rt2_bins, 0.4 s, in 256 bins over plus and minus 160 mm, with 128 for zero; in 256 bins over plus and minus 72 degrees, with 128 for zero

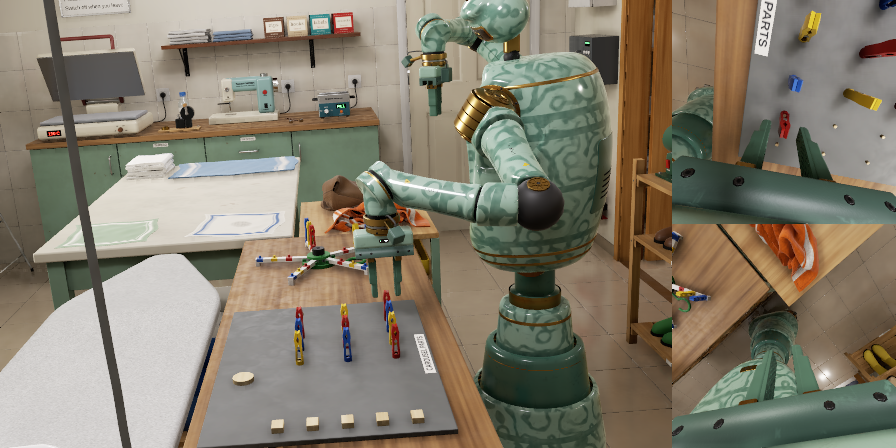R 299 -159 328, 0 0 -100, 0 -100 0, 21. L 181 513 73, -1 0 -100, 89 46 -1, 33. Base. Camera -371 1798 598, 44 -86 -27, -90 -44 -7

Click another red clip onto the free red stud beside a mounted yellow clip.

0 128 128 128 128 128 128 206 128 129 111 128 128 129 178 128 128 128
